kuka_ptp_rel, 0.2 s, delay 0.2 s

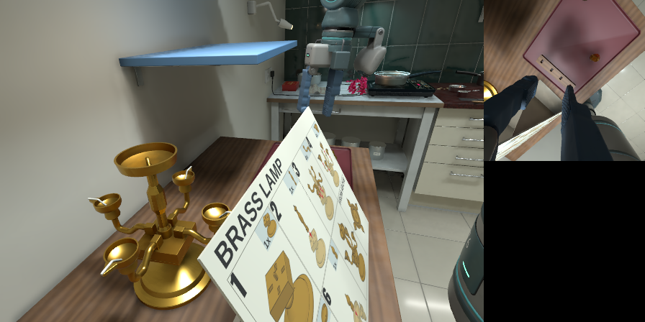R joints 14 18 116 6 44 -149, 494 -96 225, 5 6 -100, -76 -65 -8, 46. Torso joints 253. Base. Camera 300 524 412, 53 -72 -45, -82 -57 -5

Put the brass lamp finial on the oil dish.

PTP_REL {A1 3.36, A2 4.40, A3 -0.45, A4 -1.12, A5 -3.33, A6 -0.12}
